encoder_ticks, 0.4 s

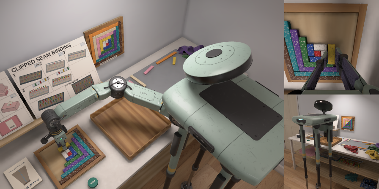R joints -28 102 -98 65 -76 88 -3, 540 560 58, 0 0 -100, 100 10 0, 21. Torso joints 601. Base. Camera -230 635 1203, 52 -42 -74, -61 -79 2
1724,3207,933,2787,1186,3048,2011,21,601,0,0,2048

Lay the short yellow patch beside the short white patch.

1718,3199,928,2773,1182,3044,2002,11,601,0,0,2048
